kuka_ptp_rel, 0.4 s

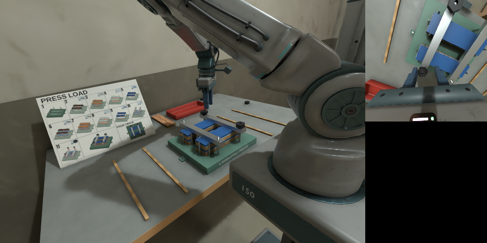R joints 50 52 -73 114 58 63 87, -36 -444 155, 0 0 -100, 84 54 0, 43. Torso joints 585. Base. Camera 416 104 404, -45 -79 -42, -84 53 -10

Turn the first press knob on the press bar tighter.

PTP_REL {A1 0.56, A2 -6.21, A3 3.53, A4 3.94, A5 -4.70, A6 -5.71, A7 -26.61}
